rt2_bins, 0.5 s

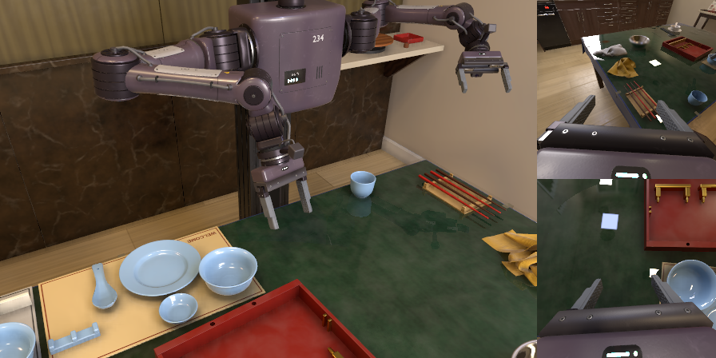R 455 -234 120, 42 7 -90, 18 -98 1, 88. L 350 481 250, 74 -46 -50, -54 -84 -4, 110. Base. Camera 1118 -652 695, -75 41 -53, 48 88 0

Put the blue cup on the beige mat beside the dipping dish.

0 103 197 131 129 128 202 52 128 128 128 128 128 128 0 128 128 128
